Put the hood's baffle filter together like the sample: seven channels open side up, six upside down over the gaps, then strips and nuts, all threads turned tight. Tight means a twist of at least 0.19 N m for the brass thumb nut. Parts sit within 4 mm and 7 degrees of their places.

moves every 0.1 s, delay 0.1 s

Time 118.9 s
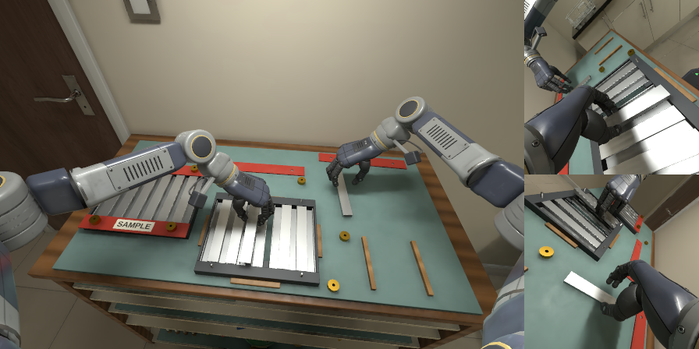C547 R561635370500600500400500505037t515521624i524573626m507573625r491540566l479539560e603578298 L497635340500600500401500511021t515473625i524437626m507437626r490457556l478458551e409574301

hold
R499504499 L501504502500499499500
R499509499500499500500 L502508504500498498500
R499513499 L502507502
R499514498e496504502 L501505500
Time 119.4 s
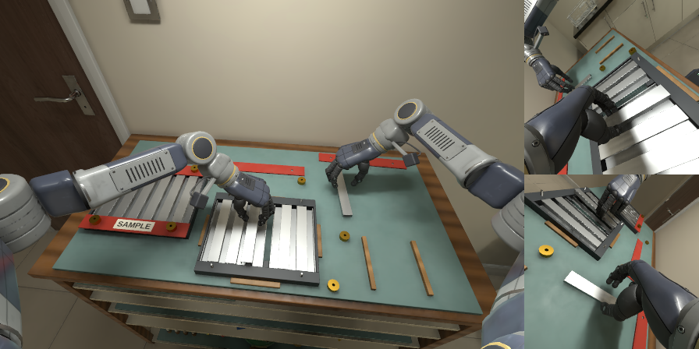C547 R561637370500600500400500505037t515521624i524573626m507573625r491540566l479539560e602579298 L497637341501600500401501510021t515473625i524437626m507437626r490457556l478458551e410576301

R500511498 L499505499
R500507499 L499505498
R499505499 L499503499
R499504499 L499501499
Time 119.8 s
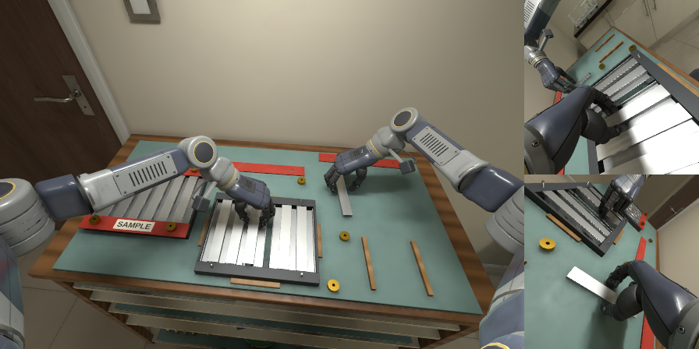C547 R561642370500600500400500504037t515521624i524573626m507573625r491540566l479539560e601581298 L498639341502600500400502510021t515473625i524437626m507437626r490457556l478458551e410578300

hold
hold
hold
Rt500506500i500493500m500495500 Lt500493499i500504499m500503499
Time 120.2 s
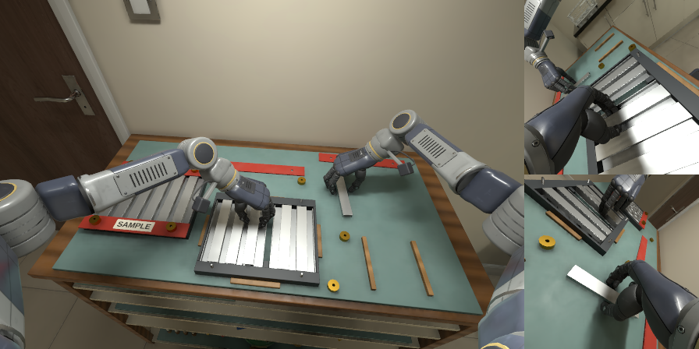C547 R561644370500600500400500504037t515521624i524573626m507573625r491540566l479539560e601581298 L497640341502600500400502510021t515473625i524437626m507437626r490457556l478458551e410578300

Lt500499500i500501500m500501500
Rt500506500i500493499m500495500 Lt500501500i500498500m500498500
Rt500505500i500493499m500495500 Lt500502500i499497500m500497500
Rt500505500i500494500m500495500 Lt500503500i499496500m500496500
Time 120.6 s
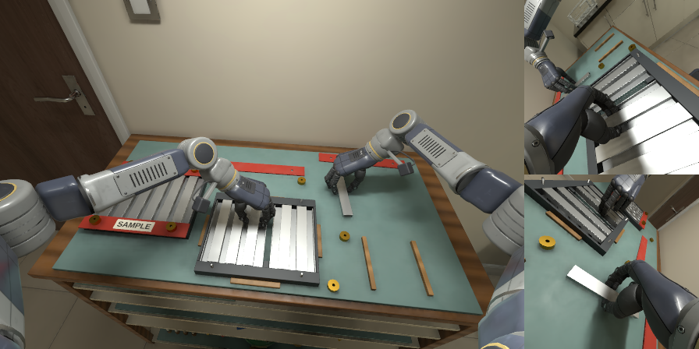C547 R561644370500600500400500504025t515526625i524566626m507568625r491540566l479539560e601581298 L498640341502600500400502510025t515475625i524435627m507435626r490457556l478458551e410578300

Rt500499500i499500500m500495500 Lt500503500i500496500m500497500
Rt500503499i499498499m500499499 Lt500503500
Rt500508498i499496499m499498499r500500499l500500499
Rt501514496i499494498m499497498r500500497l500500497 Lt500503500
